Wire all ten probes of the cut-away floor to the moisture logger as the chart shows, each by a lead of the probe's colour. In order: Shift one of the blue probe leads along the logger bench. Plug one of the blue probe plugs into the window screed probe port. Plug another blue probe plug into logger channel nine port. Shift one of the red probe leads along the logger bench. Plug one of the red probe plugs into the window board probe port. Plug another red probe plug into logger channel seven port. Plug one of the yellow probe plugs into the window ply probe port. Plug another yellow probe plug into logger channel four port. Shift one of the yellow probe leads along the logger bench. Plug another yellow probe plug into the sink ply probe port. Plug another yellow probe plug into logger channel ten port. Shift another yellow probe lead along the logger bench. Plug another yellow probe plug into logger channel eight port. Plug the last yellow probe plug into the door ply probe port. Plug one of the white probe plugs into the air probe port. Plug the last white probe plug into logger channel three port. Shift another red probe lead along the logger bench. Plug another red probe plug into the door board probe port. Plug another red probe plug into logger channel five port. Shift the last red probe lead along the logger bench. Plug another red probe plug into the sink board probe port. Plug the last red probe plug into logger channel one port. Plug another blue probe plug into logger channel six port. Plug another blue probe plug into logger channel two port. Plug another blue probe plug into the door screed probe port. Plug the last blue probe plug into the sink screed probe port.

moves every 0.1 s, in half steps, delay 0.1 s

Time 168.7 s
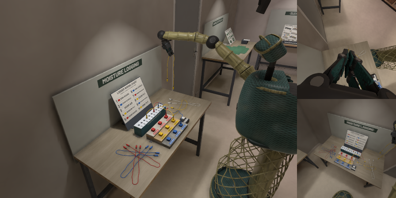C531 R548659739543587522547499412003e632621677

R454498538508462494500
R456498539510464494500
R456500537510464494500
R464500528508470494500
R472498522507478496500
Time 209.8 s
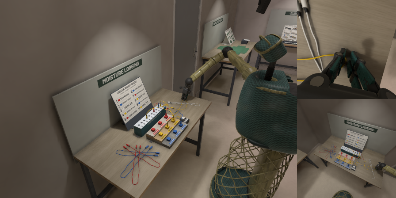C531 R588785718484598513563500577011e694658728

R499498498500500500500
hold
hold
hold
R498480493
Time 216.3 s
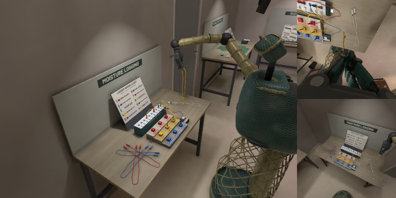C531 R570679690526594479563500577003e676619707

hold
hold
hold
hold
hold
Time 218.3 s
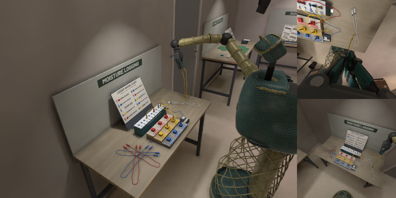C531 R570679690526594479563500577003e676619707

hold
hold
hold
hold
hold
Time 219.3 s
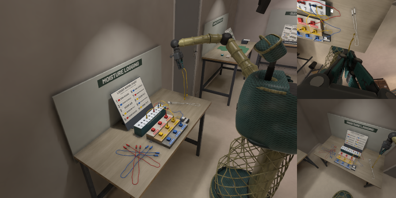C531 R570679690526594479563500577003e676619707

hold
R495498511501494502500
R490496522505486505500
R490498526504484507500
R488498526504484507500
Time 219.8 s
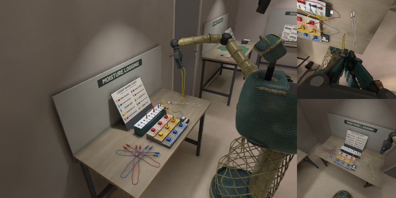C531 R569679694524596483557501582003e676620707

R489496528504484507500
R489496528506482510500
R484496539507476514500
R481494551506470516500
R478494556506468516500
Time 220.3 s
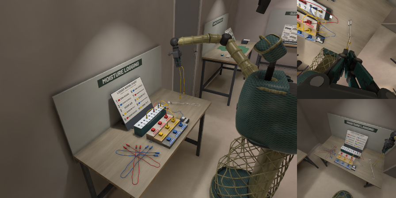C531 R565678705516598492538501592003e676621708

R479494554506468516500
R479494554506466518500
R480494555505466520500
R482496555504468519500
R482496557502468519500
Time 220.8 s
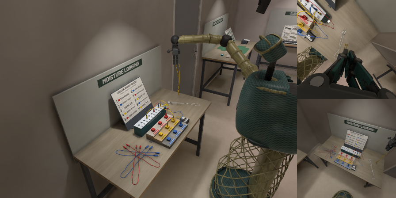C531 R560676721502600499507501600003e679626712

R482496557500468518500
R484494556500468518500
R488496542501474515500
R491496531502482511500
R491496527500484510500
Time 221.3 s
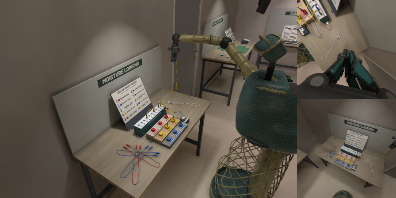C531 R556676734488599497481500598003e681631716

R491496527500484510500
R493498529500484510500
R494502525498484508500
R500526502499490504500
R505556479
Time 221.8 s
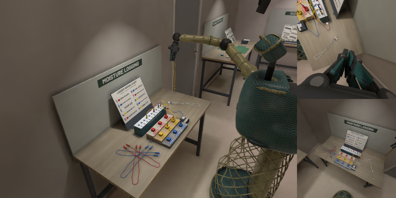C531 R554678741481598494467500595003e682636718

R514576460
R519582449500500502500
R520582441
R522580435
R523578431
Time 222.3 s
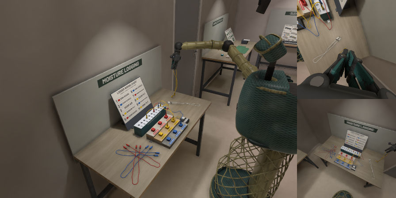C531 R559700727480598494468499595003e691642723

R525576430498500500500
R526576428
R525576430
R525574430
R525574430
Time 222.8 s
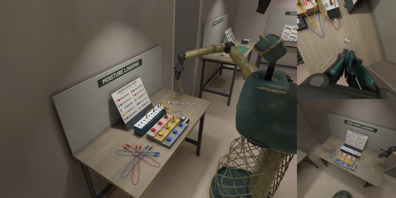C531 R565722707480598494468500595003e695647725

R526574428
R524574428
R523574430e493520504
R525576430e489522503
R525574430e485518503
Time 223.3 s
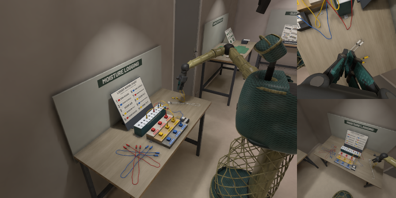C531 R572743688481598494468500595003e693651726

R525574430
R523576430
R525578430
R525576430
R525576432
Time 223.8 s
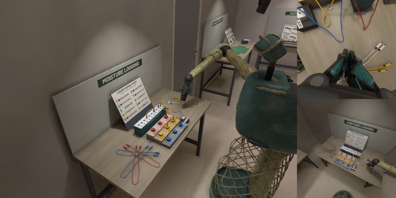C531 R579764669481598494468500595003e685655725

R522574435
R520570441e457530492
R518558453e465530493
R512542466
R507522481
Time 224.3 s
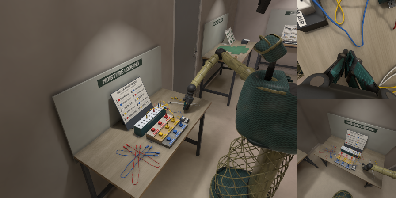C531 R583781655481598493468500595003e674661724

R504508493
hold
hold
R498498500500500500515
hold
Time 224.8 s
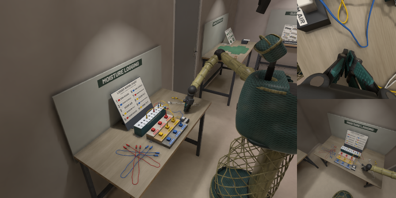C531 R584782654480598493467500595003e673662724

hold
hold
R500496500
R500478500
R501456504500504502500
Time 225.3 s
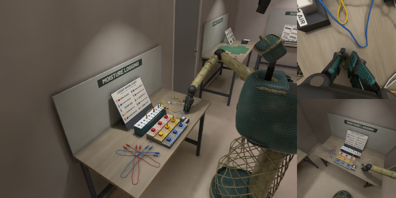C531 R584780654480598493467500595018e674661724

R498438526497514512500
R492432550495524521500
R490452576493532529500
R486478593493538535533e611546533
R484492599495540536500e601558526
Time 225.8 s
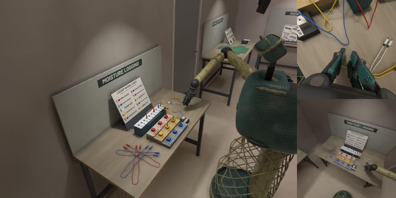C531 R581767670459591496491500600019e698663730

R484496599499540537500e588560519
R485496597503542538500
R487498596505542538500
R486500593509540539500
R486504593513540538500
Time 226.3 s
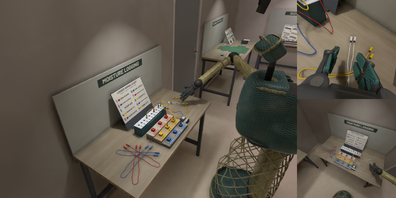C531 R578766696433572520529501596051e716678733

R486510591516542535500
R486516585516542535500
R486524575517538531500
R486528565518534527500
R491528547516526520500
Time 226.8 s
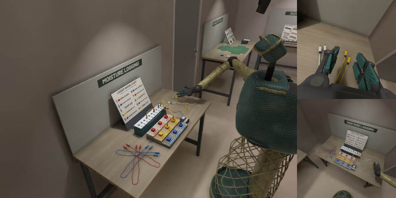C531 R575771719429546554561501579051e712689733

R493524529513518515500
R497514512508510508500
hold
hold
hold
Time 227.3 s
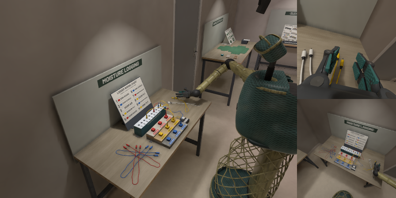C531 R574774723431537562567500574051e707692733

hold
R498502500
hold
R499500498
hold
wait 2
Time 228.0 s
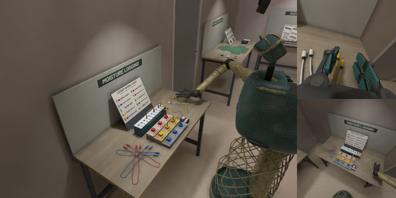C531 R574775723431537562567500574051e707693733

R490514506500500500466
R482530514
R483536512500502500500
R490532508
R495522503
